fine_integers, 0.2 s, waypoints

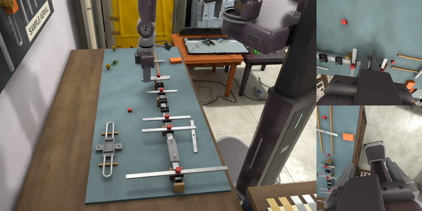R 344 67 260, 0 0 -100, 0 -100 0, 94. L 237 467 101, 0 0 -100, 92 -40 0, 11. Base. Camera -537 903 667, 66 -42 -63, -53 -85 2
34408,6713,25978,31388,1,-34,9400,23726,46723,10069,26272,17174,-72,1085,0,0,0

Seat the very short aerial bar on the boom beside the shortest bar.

34399,6732,25978,31406,1,-15,9400,23391,44766,9566,26569,16722,-205,0,0,3,-3
